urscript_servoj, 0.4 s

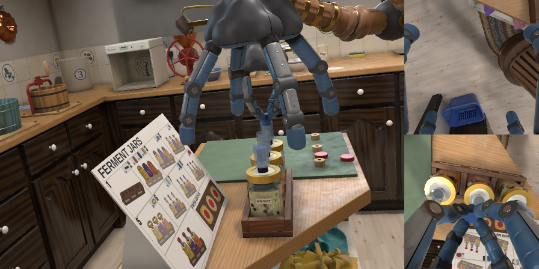R joints 25 4 -31 108 2 -112 -22, 550 -213 251, -1 -1 -100, 88 47 -1, 17, tips 0 -19 180, 18 0 178, 0 18 179, -19 0 179. L joints -12 27 10 89 -5 -116 90, 712 192 344, 0 0 -100, 0 -100 0, 195, tips 0 110 179, 110 0 179, 0 -110 179, -110 0 179. Torso joints 689. Base. Camera 912 736 491, -19 -94 -26, -96 24 -14
servoj([0.4398, 0.0724, -0.5324, 1.8830, 0.0309, -1.9513, -0.3904]) # right
rq_move(233) # right
set_thumb([0.000, -0.019, 0.180]) # right
set_index([0.018, 0.000, 0.178]) # right
set_middle([0.000, 0.018, 0.179]) # right
set_ring([-0.019, 0.000, 0.179]) # right
servoj([-0.2071, 0.4745, 0.1793, 1.5531, -0.0927, -2.0172, 1.5779]) # left
rq_move(0) # left
set_thumb([0.000, 0.110, 0.179]) # left
set_index([0.110, 0.000, 0.179]) # left
set_middle([0.000, -0.110, 0.179]) # left
set_ring([-0.110, 0.000, 0.179]) # left
set_torso([0.689])
set_base([0.000, 0.000, 0.0000])

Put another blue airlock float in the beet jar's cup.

servoj([0.4173, 0.1073, -0.5402, 1.8297, 0.0618, -1.9166, -0.3531]) # right
rq_move(252) # right
set_thumb([0.000, -0.009, 0.175]) # right
set_index([0.008, 0.000, 0.173]) # right
set_middle([-0.001, 0.005, 0.173]) # right
set_ring([-0.006, 0.000, 0.172]) # right
servoj([-0.2074, 0.4733, 0.1797, 1.5560, -0.0918, -2.0191, 1.5778]) # left
set_base([0.000, 0.000, -0.0002])
